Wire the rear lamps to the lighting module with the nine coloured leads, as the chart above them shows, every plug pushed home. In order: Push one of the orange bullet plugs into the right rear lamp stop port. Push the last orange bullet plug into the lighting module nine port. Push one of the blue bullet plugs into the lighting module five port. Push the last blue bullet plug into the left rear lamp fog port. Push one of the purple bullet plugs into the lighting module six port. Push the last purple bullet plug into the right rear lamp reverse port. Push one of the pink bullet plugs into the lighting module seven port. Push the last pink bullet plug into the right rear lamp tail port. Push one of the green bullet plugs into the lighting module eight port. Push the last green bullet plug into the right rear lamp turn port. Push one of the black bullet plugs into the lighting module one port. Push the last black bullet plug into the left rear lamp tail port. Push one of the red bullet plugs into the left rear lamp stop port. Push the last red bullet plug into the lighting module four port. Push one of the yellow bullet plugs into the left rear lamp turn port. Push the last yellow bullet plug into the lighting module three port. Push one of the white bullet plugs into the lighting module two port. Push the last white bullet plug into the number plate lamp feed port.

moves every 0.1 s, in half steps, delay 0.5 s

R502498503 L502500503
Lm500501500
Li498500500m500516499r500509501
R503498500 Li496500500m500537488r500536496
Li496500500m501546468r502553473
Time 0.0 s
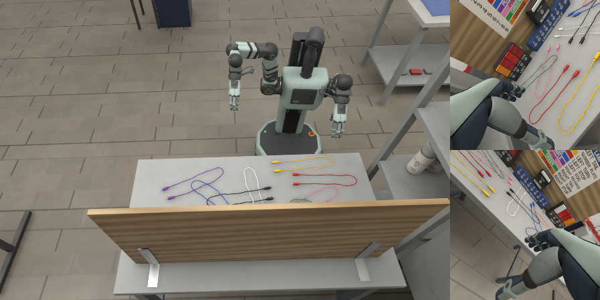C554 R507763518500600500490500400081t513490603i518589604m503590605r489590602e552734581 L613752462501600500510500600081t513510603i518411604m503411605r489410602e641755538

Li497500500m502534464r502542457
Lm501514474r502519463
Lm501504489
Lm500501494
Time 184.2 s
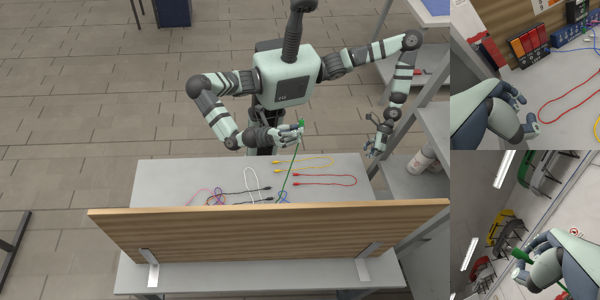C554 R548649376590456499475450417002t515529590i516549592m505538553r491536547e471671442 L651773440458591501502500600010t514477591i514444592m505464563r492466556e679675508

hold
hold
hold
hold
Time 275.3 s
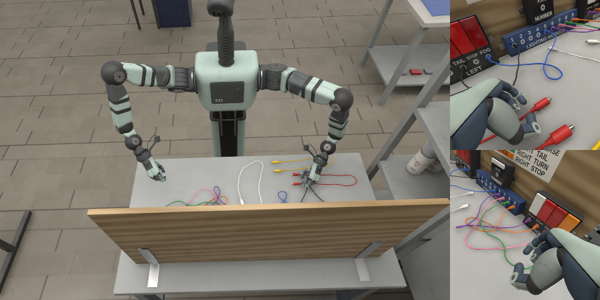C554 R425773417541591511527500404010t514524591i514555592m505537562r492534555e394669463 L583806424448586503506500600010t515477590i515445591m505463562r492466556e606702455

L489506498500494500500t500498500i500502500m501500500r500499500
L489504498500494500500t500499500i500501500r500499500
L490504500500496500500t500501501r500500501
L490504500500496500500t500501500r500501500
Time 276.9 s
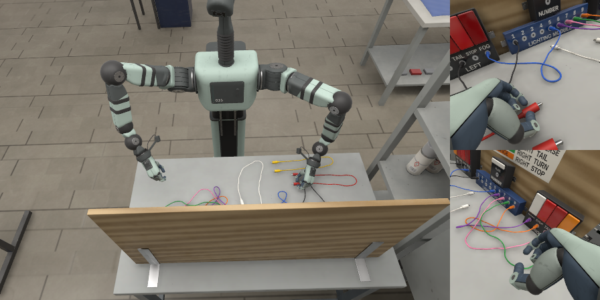C554 R425773417541591511527500404010t514524591i514555592m505537562r492534555e394669463 L577810422449586497495500600006t515474591i515447592m505463562r492466556e605706454

Lt499500500m501500501
hold
L500500500
hold
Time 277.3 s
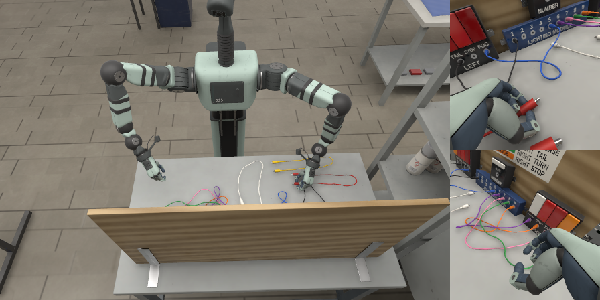C554 R425773417541591511527500404010t514524591i514555592m505537562r492534555e394669463 L577811422449586497495500600006t515474591i515447592m505463562r492466556e605707453

hold
hold
Lt500499500i500502500m499500500
Lt500495500i500505500
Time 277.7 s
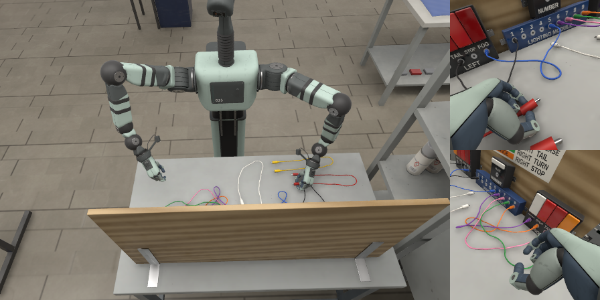C554 R425773417541591511527500404010t514524591i514555592m505537562r492534555e394669463 L577811422449586498495500600006t514474591i515447592m506463562r492466556e605707453

L500498503
Lt500499499i500502499
Lt501494496i502507496m500500498r500500498
Lt502489494i503511493m500500497
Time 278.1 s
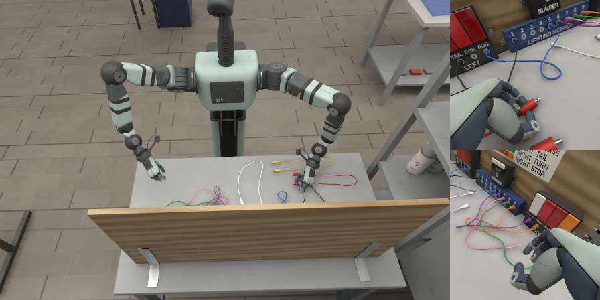C554 R425773417541591511527500404010t514524591i514555592m505537562r492534555e394669463 L577811422449586498495500600006t514474591i515447592m506463562r492466556e605707453

Lt502487494i503512493r500500497
Lm500500497
Lr500500498
Li494508495m500500497r500500498
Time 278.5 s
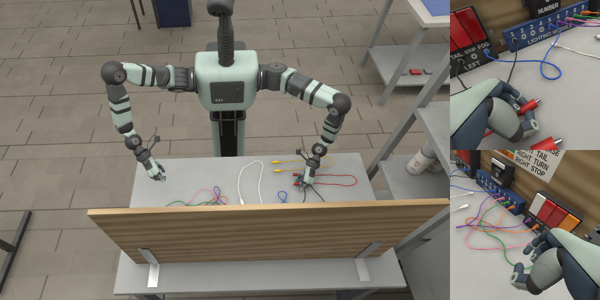C554 R425773417541591511527500404010t514524591i514555592m505537562r492534555e394669463 L577811422449586498495500600004t514473591i515449592m505463562r492466556e605707453

Lr500500498
hold
Lt503489494i498512493m501500498r500500498
hold
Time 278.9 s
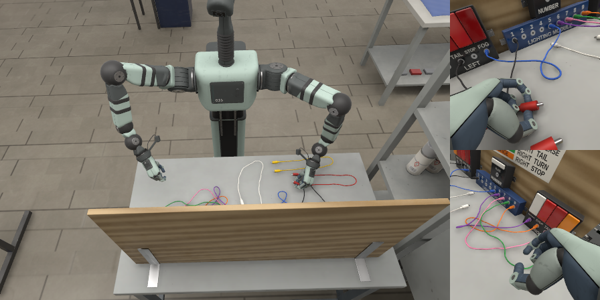C554 R425773417541591511527500404010t514524591i514555592m505537562r492534555e394669463 L577811422449586497495500600000t513470590i524453591m505463558r492466552e605707454

hold
Li496511494m500499498r500499498
Lt503491495i496509495
Lt503494498i494505498
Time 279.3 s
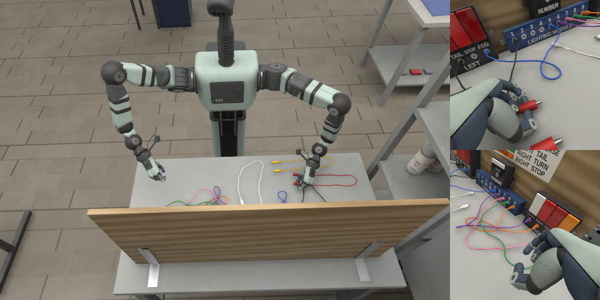C554 R425773417541591511527500404010t514524591i514555592m505537562r492534555e394669463 L577811422449586498495500600001t513470590i519451592m505463556r492466550e605707454

Lt503495498i494504498r500499499
Li498506497
hold
hold
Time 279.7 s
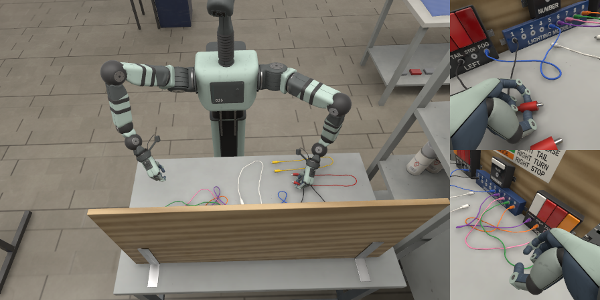C554 R425773417541591511527500404010t514523591i514555592m505537562r492534555e394669463 L577811422449586497495500600000t512470590i523453591m506462554r492465548e605707454

L498474501t502493497i501508496
L500446500500496500500t502491496i501510495
L503414493504478502500t502490496
L509396484505458504500
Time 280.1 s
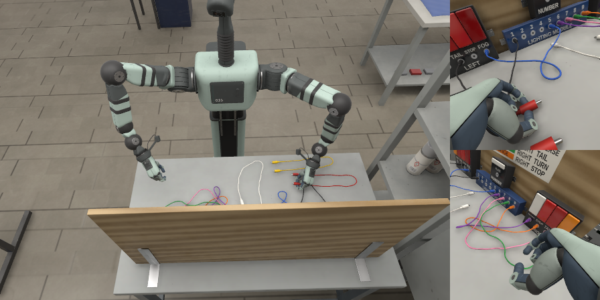C554 R425773417541591511527500404010t514524591i514555592m505537562r492534555e394669463 L577811422449586498495500600003t513471590i516450592m506462553r492464547e605707454

L518394470508442504500t502489495i501511494
L526406460509436506500t503487494i502512493
L532422448507432507500t503486492i503514491
L538440439507432507500t503484491i503516490
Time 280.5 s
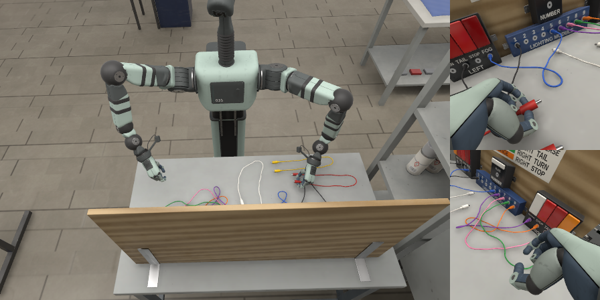C554 R425773417541591511527500404010t514524591i514555592m505537562r492534555e394669463 L577804422449586496493500600002t514471590i516451592m506462553r492464547e605702454

L542464431507432507500t503482490i504517489
L545490425506432508500t504481489i504518487
L543520426504430509500t504481489
L543542429502430510500
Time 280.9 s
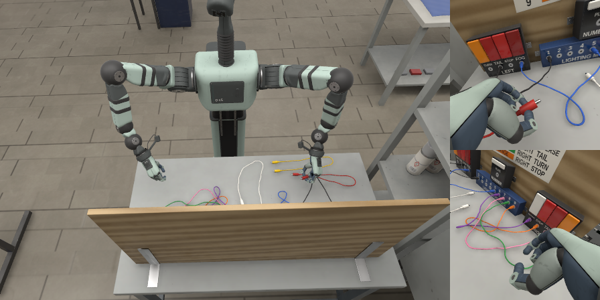C554 R425773417541591511527500404010t514524591i514555592m505537562r492534555e394669463 L583782412452585477448493585002t514471590i515451592m506462553r492464547e596675457

L541562430501430509500
L539574431501432509500
L532578431500438507500
L526576436500448507500
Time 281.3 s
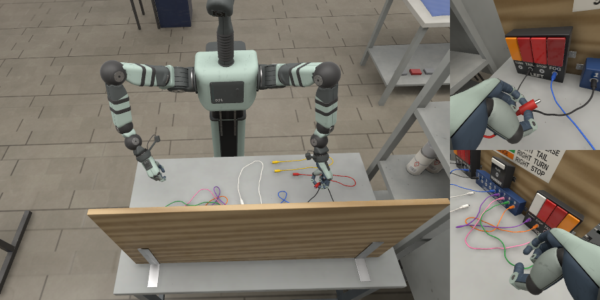C554 R425773417541591511527500404010t514523591i514555592m505537562r492534555e394669463 L592778396463583459415487550001t513471590i515451592m506462553r492464547e580669448

L515566448499468506500
L508552463
L503528481
hold
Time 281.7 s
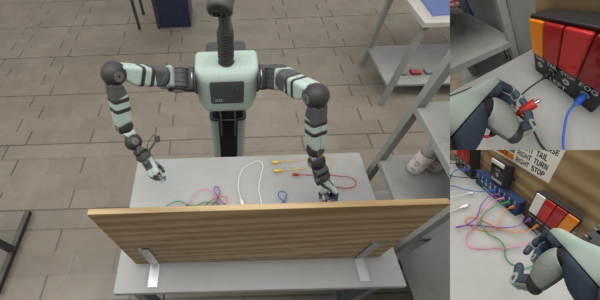C554 R425773417541591511527500404010t514524591i514555592m505537562r492534555e394669463 L600790383478582446402482512001t513471590i515451592m506462553r492464547e574680439

L500500503
hold
hold
hold
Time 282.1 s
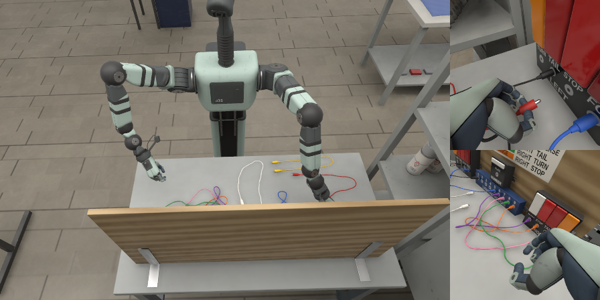C554 R425773417541591511527500404010t514523591i514555592m505537562r492534555e394669463 L602802372486581443403479493001t513471590i515451592m506462553r492464547e571697432

hold
L500500490500498500500
L501500477499494498500
L498500470499494498500
L498498470500494500500
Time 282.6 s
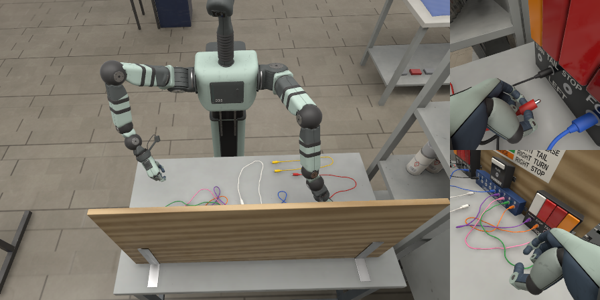C554 R425773417541591511527500404010t514524591i514555592m505537562r492534555e394669463 L602802372486581442402479494001t513471590i515451592m506462553r492464547e571699431

L499498471500494500500
L500498473
L501500477500498500500
L502498482
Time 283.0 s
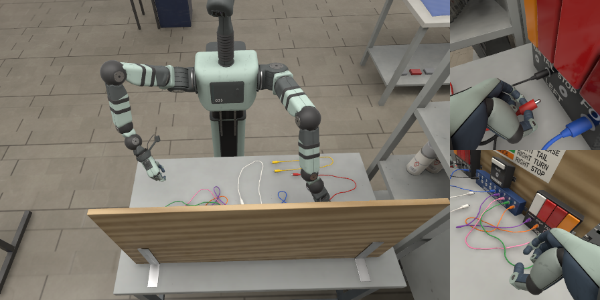C554 R425773417541591511527500404010t514524591i514555592m505537562r492534555e394669463 L602803367488581442403479491001t513471590i515451592m506462553r492464547e569702431

L501498487
L501498492
hold
L502498499
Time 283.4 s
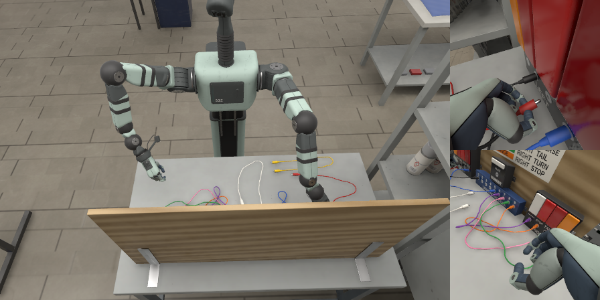C554 R425773417541591511527500404010t514523591i514555592m505537562r492534555e394669463 L602803362490581442403479488001t513471590i515451592m506462553r492464547e568705430

hold
hold
L499494496497498500500
L499488491494498499500
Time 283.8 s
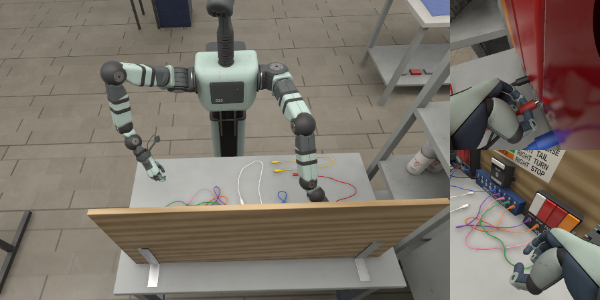C554 R425773417541591511527500404010t514524591i514555592m505537562r492534555e394669463 L602803359490581442403479488001t513471590i515451592m506462553r492464547e567708429

L499486488494498499500
L498484487493498500500
L497486482492498499500
L498488480490498500500
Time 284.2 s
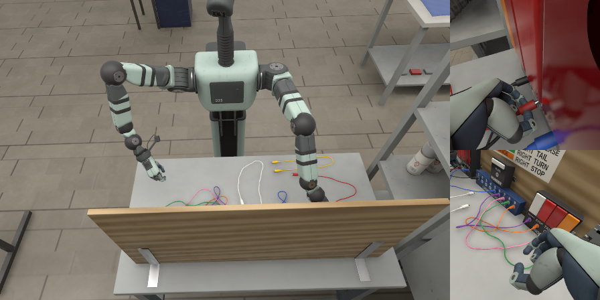C554 R425773417541591511527500404010t514524591i514555592m505537562r492534555e394669463 L602803359490580441403479488001t513470590i515451592m506462553r492464547e567708429

L496490476492500499500
L494488475492500499500
hold
hold
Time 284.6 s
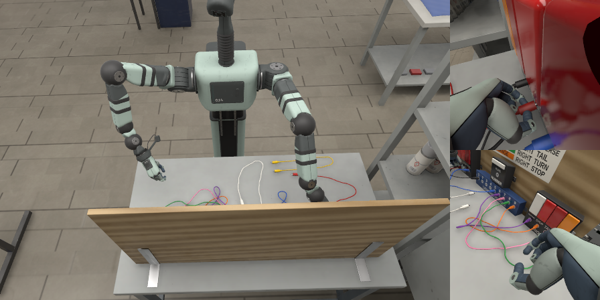C554 R425773417541591511527500404010t514524591i514555592m505537562r492534555e394669463 L602802358492579439403479486001t511470590i515451592m506462553r492464547e566709429

hold
hold
L492488486
L493486490
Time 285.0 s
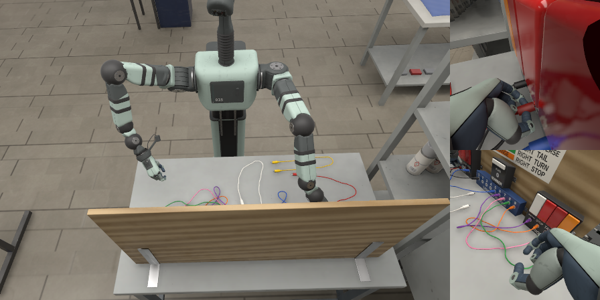C554 R425773417541591511527500404010t514524591i514555592m505537562r492534555e394669463 L602802357493577436403480486001t509470589i515451592m506462553r492464547e566710429

L492486489
hold
L491484484
L492486481
L492486481
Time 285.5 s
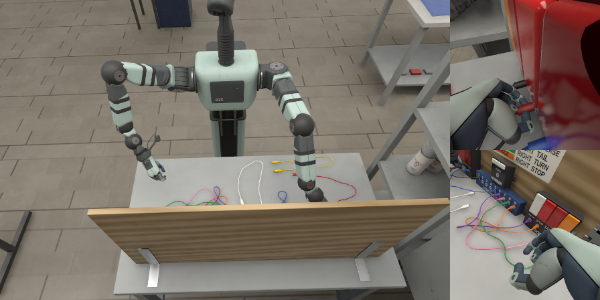C554 R425773417541591511527500404010t514524591i514555592m505537562r492534555e394669463 L602801357493577436403480486001t509470589i515451592m506462553r492464547e566710429

L493486480
L492486479
hold
hold
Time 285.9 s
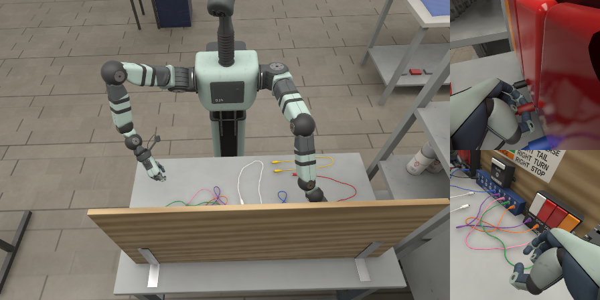C554 R425773417541591511527500404010t514524591i514555592m505537562r492534555e394669463 L602801357493577436403480486001t509470589i515451592m506462553r492464547e566709429

hold
L494492492t507484491i504517489
L496496498t506491495i502510494m500501503r500501503
L497498502t504502500i500499498m500500506r500500506
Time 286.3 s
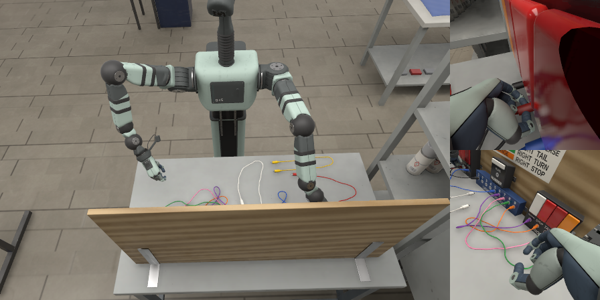C554 R425773417541591511527500404010t514524591i514555592m505537562r492534555e394669463 L602801356493577436403480486001t510470590i515450592m506462553r492464547e566710429

L497494507t504507502i500494500m500501508r500502508
L498478518t504507502m499500507r500502507
L496462537500504500500t502505501i500497500m499500505r500501506
L496450564502524499500m500500502e519412516
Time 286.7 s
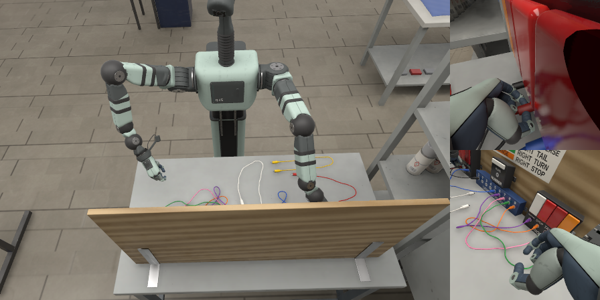C554 R425773417541591511527500404010t514524591i514555592m505537562r492534555e394669463 L602801356493576436403480486001t510470590i515450592m506463554r492464547e566709429

L492448586504546495500t500500499r500500501
L489460603504564492500i500501500r500500499
L483482607504574492500r500500498
L480498607501578492500
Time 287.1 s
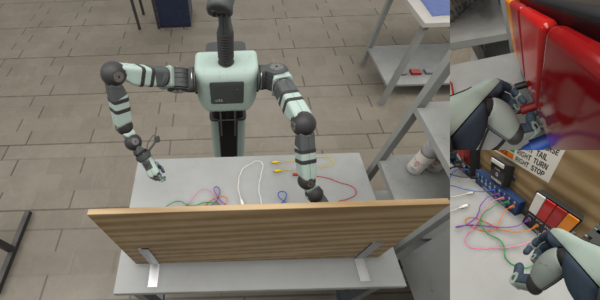C554 R425774416541591511527500404010t514524591i514555592m505537562r492534555e393669463 L601798358493576435403480487010t515476591i515445592m505463562r492467555e567706429

L480506600501578492500
L480506597499580491500
L479506595498580490500
L480506597495582489500
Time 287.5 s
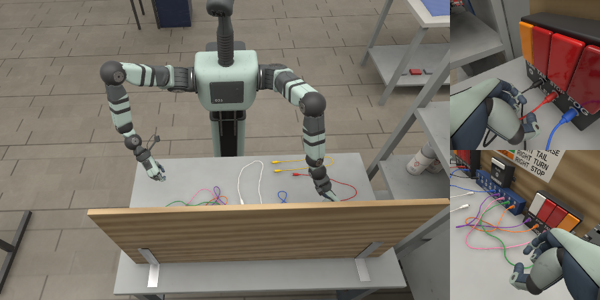C554 R425773417541591511527500404010t514524591i514555592m505537562r492534555e393669463 L599790376475578443403484520010t515477590i515444592m505463563r492466557e572687435

L477506597493582490500
L475510603491582491500
L473512607493582493500e553536534
L470526604493574493500e558530545
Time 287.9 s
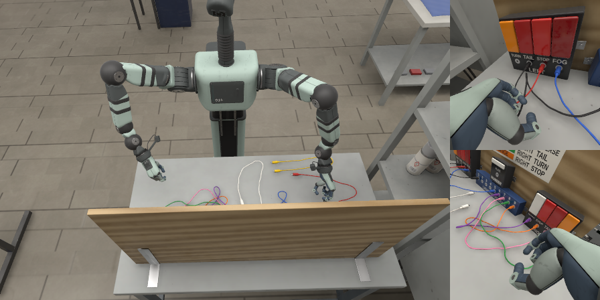C554 R425773417541591511527500404010t514524591i514555592m505537562r492534555e393669463 L594791398454582464427489568010t515477590i515445592m505463563r492466555e583684441

L471540594492564496500e554540543
L475552569494542499500e544546535
L484556533e528548522
L491540511500504500500e515534511
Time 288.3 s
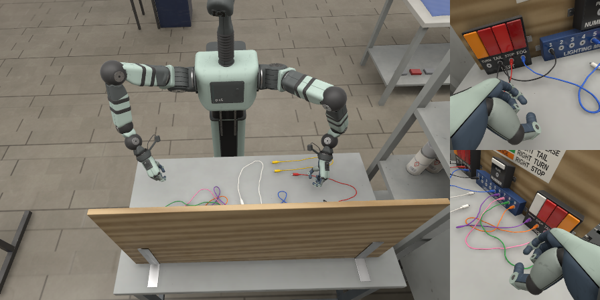C554 R425773417541591511527500404010t514524591i514555592m505537562r492534555e394669463 L588793421447585493481497598010t515477590i515445592m505463563r492466555e597693448

L497518502
hold
hold
Li500501500
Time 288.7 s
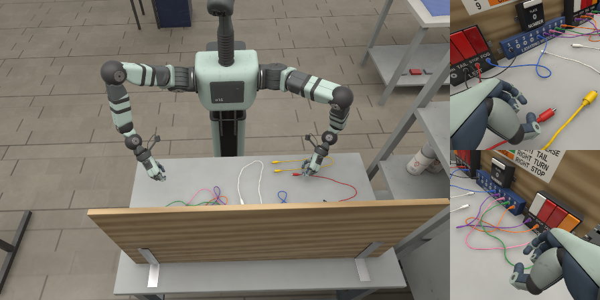C554 R425773417541591511527500404010t514524591i514555592m505537562r492534555e394669463 L583803436448586506512500599010t515477590i515445592m505463563r492466555e606702455

L497500502t500498500
L494504502500498500500t500496499i500504498m500500499r500500499
L491506501502496499500t500499500i500502500r499500500
L490506502502494499500t500499499i500502499r499500500
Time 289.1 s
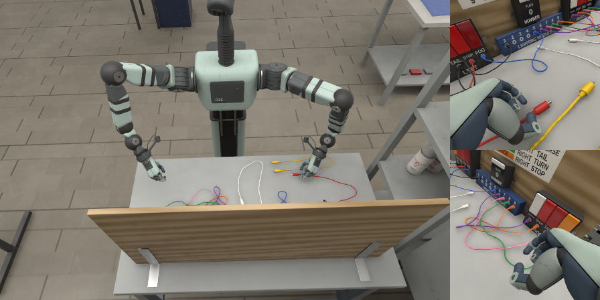C554 R425773417541591511527500404010t514524591i514555592m505537562r492534555e393669462 L583805436449586506512500599010t515477590i515445592m505463563r492466555e607704456

L490506502500494500500t500501501i500500501r500500501
L490506502500494500500t500499500i500502500r501500500
L491506501t500495498i501506498m500500498r501500498
L491506501500496500500t500499500i500501500m500500501r501500500
L491506501500494500500i500498501m500500501r500500501
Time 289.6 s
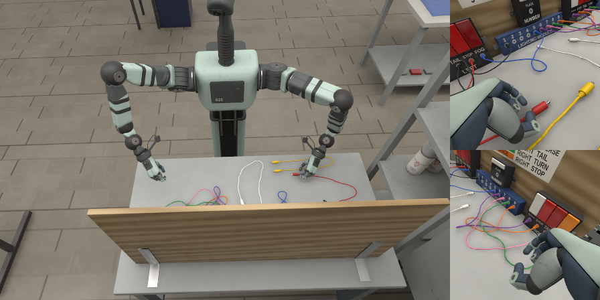C554 R425773417541591511527500404010t514523591i514555592m505537562r492534555e393669462 L582806436449586506510500599006t515474590i515448591m505463562r491466555e607704455

L491508501
L496508501
L498508501
L500508503
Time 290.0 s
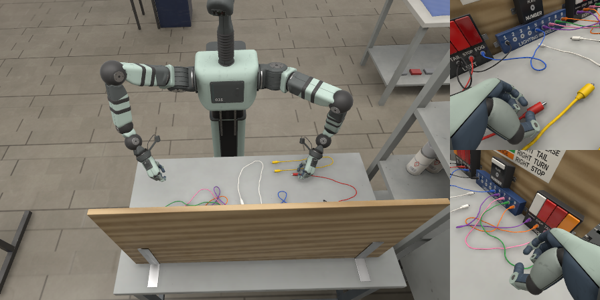C554 R425773417541591511527500404010t514524591i514555592m505537562r492534555e393669462 L580808436449586504507499600004t515473590i515450591m505463561r492466555e607705455

L500510503
L498510501
L498510501
L500498503
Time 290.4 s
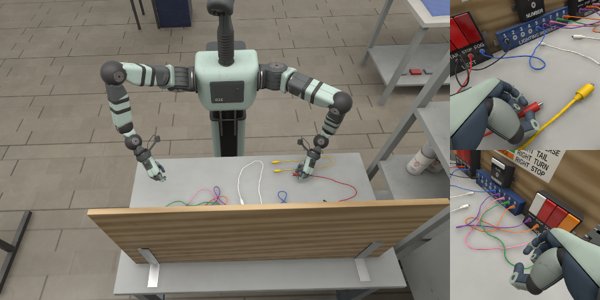C554 R425773417541591511527500404010t514524591i514555592m505537562r492534555e393669462 L578810435449586503505499600005t515473590i515448592m505463562r492466556e607707455

Li499499500
Lt499500501
hold
hold
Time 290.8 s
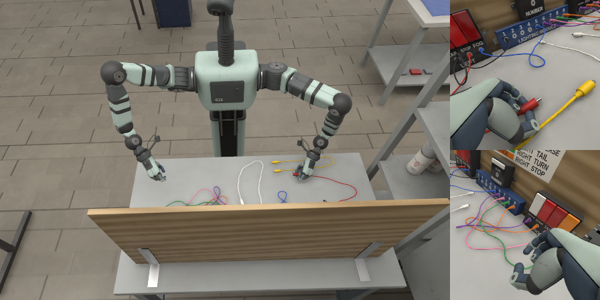C554 R425773417541591511527500404010t514523591i514555592m505537562r492534555e393669462 L578811435449586503505500600005t515474590i515448592m505463562r492466556e607709455

hold
Lm499500501
Lt500497499i500503500
Lt500495499i501505500
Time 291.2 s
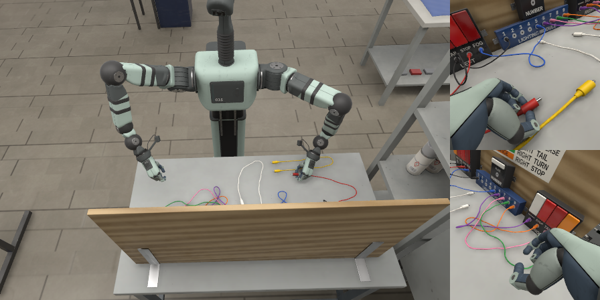C554 R425773417541591511527500404010t514524591i514555592m505537562r492534555e393669462 L578811435449586503505499600006t515474591i515448592m505463562r492466556e607709455

Lt500500499
Lt500497498i500503498m501500500r500500499
Lt501492496i501507496m501500498r500500498
Lt501487494i502511493m500500497r500500497
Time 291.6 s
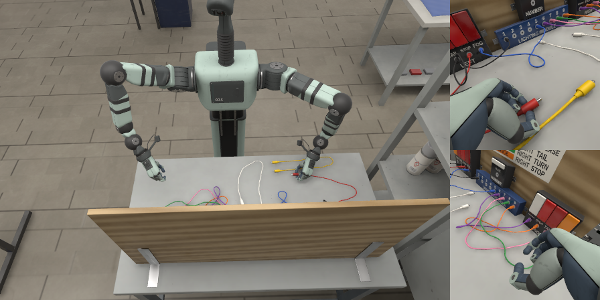C554 R425773417541591511527500404010t514524591i514555592m505537562r492534555e393669462 L578811435449586503505499600006t515474591i515447591m505463562r492466556e607709455

Lm500500497
Lt501489495i502510495m500500497r500500498
Lt501493497i501506497m500500497r500500498
Lt501495498i501505498r500500498
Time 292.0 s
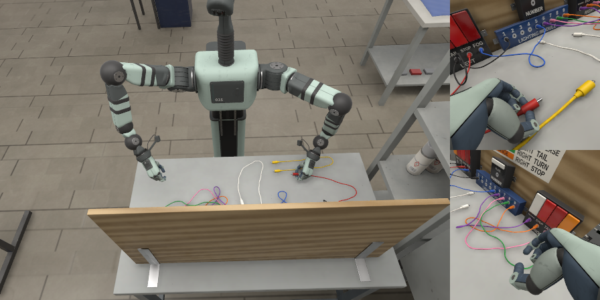C554 R425773417541591511527500404010t514524591i514555592m505537562r492534555e393669462 L578811435449586503505499600003t515473590i515450592m505464562r492466555e607709455

Lm500500497r500500498
Lr500500498
Lm500500498r500500498
L500490503t500492497i501507497m500499498r500499498
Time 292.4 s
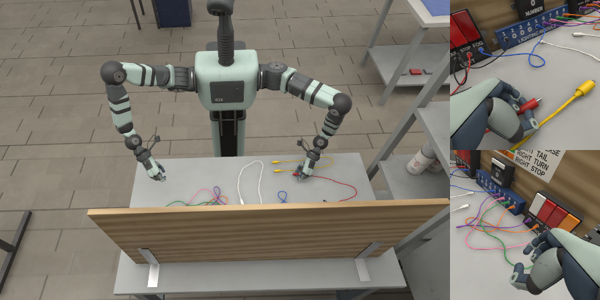C554 R425773417541591511527500404010t514524591i514555592m505537562r492534555e393669462 L578811435449586503505499600002t515471590i515450591m505463558r492466552e607709455

L500468503t501491496i502509496
L496438498500494500500
L489410488503484500500t501491496r500499499
L483396473507470503500m500500499
L480398453508458504500t501490496i500509495
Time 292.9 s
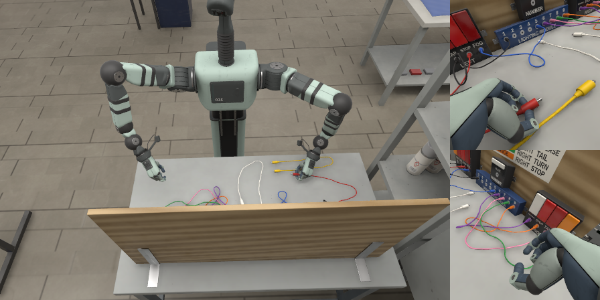C554 R425773417541591511527500404010t514523591i514555592m505537562r492534555e393669462 L578811435449586503505499600002t515472590i515450591m505463555r492466549e607708455

L475406440511452505500t502488494i501511493
L466412431511448505500t503486493i502513492
L460422428511448505500t503485492i502515491
L450438432510448508500t504483490i501516489e360416478
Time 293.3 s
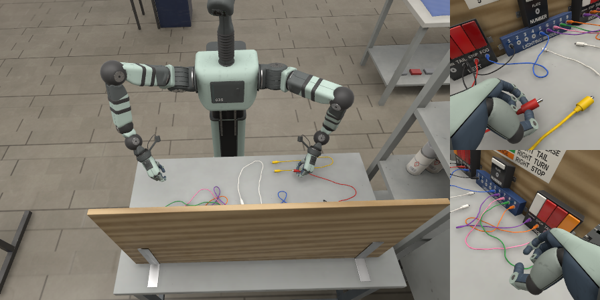C554 R425773417541591511527500404010t514523591i514555592m505537562r492534555e393669462 L578800434449586501499499600002t514471590i517450592m505462553r492465548e605697455

L444450437510450508500t503481489i504517488e358428492
L440468442509450509500e364448498
L437484444507450507500t503482489e368472497
L436502447506448508500e378496490
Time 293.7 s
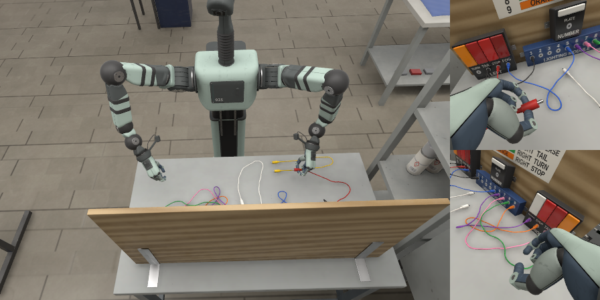C554 R425773417541591511527500404010t514524591i514555592m505537562r492534555e393669462 L573780422448585489467492594001t514470590i518451592m505462553r492464547e590674451

L437520449507442510500e396520480
L438540453505438511500e405544469
L440560449504436512500e426568457
L441574444502436513500e462586446
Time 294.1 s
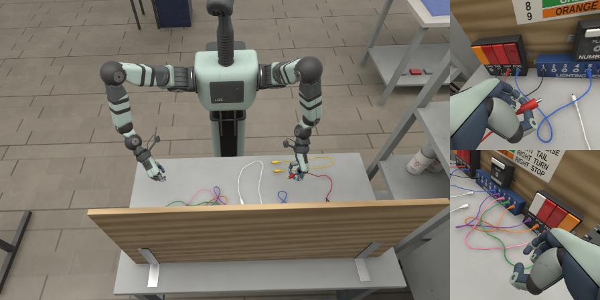C554 R425773417541591511527500404010t514524591i514555592m505537562r492534555e393669463 L560769406451583474433483573001t513470590i515451591m505462552r492464547e556658449

L448578436501438512500e480600443
L455578432500444510500e488606448
L461576434499456508500e485610457
L470570440499468506500e484604470
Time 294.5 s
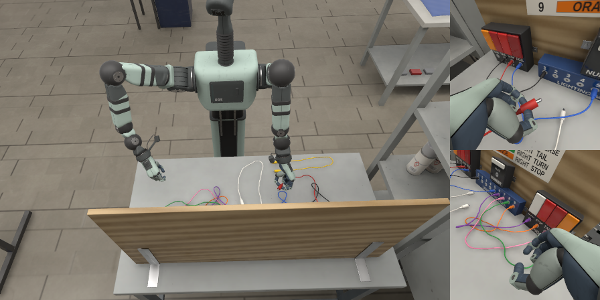C554 R425773417541591511527500404010t514524591i514555592m505537562r492534555e393669462 L546774394458581459412476541001t514470589i515451591m505462552r492464547e537665443

L484556450
L496542463
L503520481
L504506495t503486493i503514492r499499499
